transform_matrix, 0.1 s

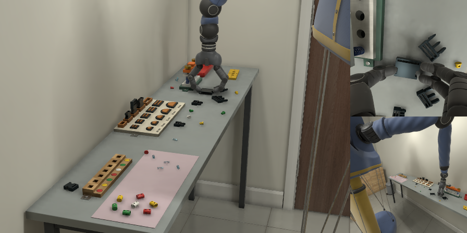R 363 -873 11, -1 0 -100, -97 26 1, 53, tips 0 -40 166, 15 36 163, -15 35 162. Base. Camera 648 1337 722, -6 -93 -35, -100 6 1
matrix: -0.257 -0.966 -0.008 0.363 -0.966 0.257 -0.003 -0.873 0.005 0.007 -1.000 0.011; gripper: 0.053; thumb: 0.000 -0.040 0.166; index: 0.015 0.036 0.163; middle: -0.015 0.035 0.162
base: 0.000 0.000 0.000

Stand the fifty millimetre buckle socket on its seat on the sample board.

matrix: -0.257 -0.966 -0.009 0.363 -0.967 0.257 -0.003 -0.873 0.005 0.008 -1.000 0.011; gripper: 0.041; thumb: 0.000 -0.031 0.162; index: 0.015 0.029 0.158; middle: -0.015 0.029 0.158
